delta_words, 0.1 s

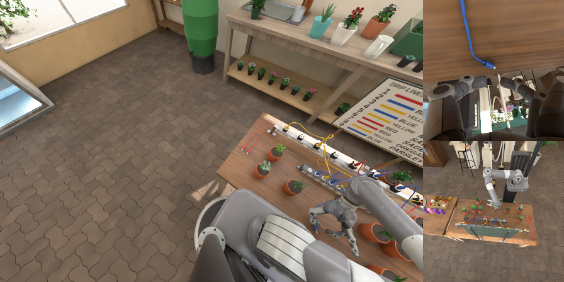R 537 810 -39, -27 79 -54, 75 -17 -63, 25, tips 0 -25 158, 30 124 157, 0 23 160, -30 124 157. Base. Head 35 61. Camera 857, 0 87 49, 100 0 0

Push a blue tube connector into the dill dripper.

R left 1 down 3 away 1 ccw 6 close 1t500500500i500500500m500500500r500500500 B500500500
